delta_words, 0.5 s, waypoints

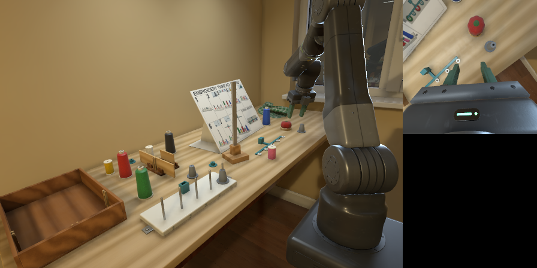R 423 305 1063, -7 94 33, 98 1 19, 51. Base. Camera 419, -2 33 94, 100 7 0

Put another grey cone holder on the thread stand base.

R right 64 down 30 away 66 tipaway 1 cw 7 B500500500
